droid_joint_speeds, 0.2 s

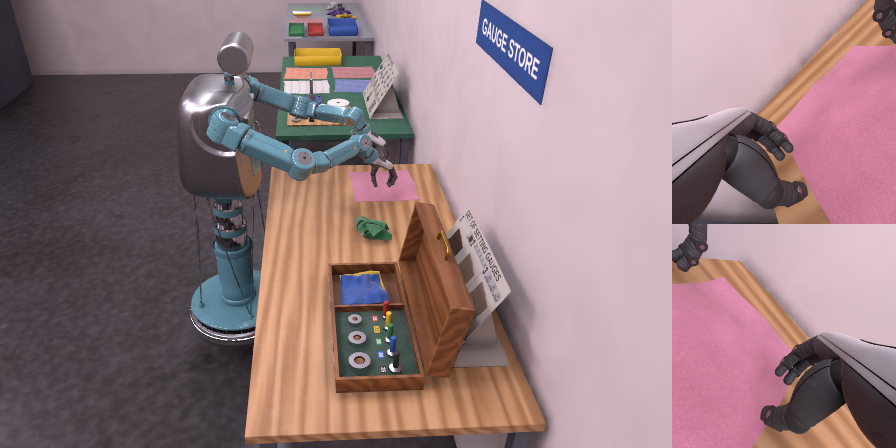R joints 69 13 -62 62 36 -64 36, 656 -87 65, -1 0 -100, 99 16 -1, 40, tips 15 19 124, 24 75 125, 6 74 125. L joints 66 19 -59 68 34 -67 40, 654 139 63, -1 0 -100, -100 4 1, 40, tips 15 -19 124, 24 -74 126, 7 -74 125. Torso joints 330. Base. Camera 384 -2092 1143, 3 84 -53, 100 -4 0

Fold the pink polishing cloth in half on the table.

[-0.03, -0.21, 0.02, -0.62, -0.24, 0.29, 0.21, 0.58, 0.000, 0.000, 0.000, 0.000, 0.000, 0.000, 0.000, 0.000, 0.000, -0.04, -0.29, -0.04, -0.46, -0.31, 0.14, 0.33, 0.58, 0.000, 0.000, 0.000, 0.000, 0.000, 0.000, 0.000, 0.000, 0.000, 0.000, 0.000, 0.000, 0.00]
